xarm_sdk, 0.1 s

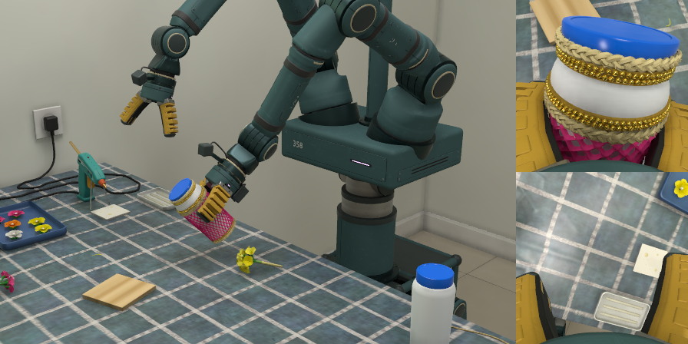R 622 -157 247, 36 -1 -93, 48 -86 19, 75. L 636 31 109, 74 -16 -65, -30 -95 -11, 66. Camera 1468 1134 671, -64 -70 -33, -74 68 -1
right.set_servo_cartesian([621.8, -156.7, 246.6, 168.3, -17.7, 32.6])
right.set_gripper_position(728)
left.set_servo_cartesian([636.4, 30.9, 108.9, -170.6, -49.0, -24.9])
left.set_gripper_position(642)

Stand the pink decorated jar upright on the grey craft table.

right.set_servo_cartesian([626.3, -123.2, 243.6, 171.4, -13.6, 29.8])
right.set_gripper_position(721)
left.set_servo_cartesian([639.0, 21.8, 107.9, -173.1, -57.9, -26.9])
left.set_gripper_position(550)
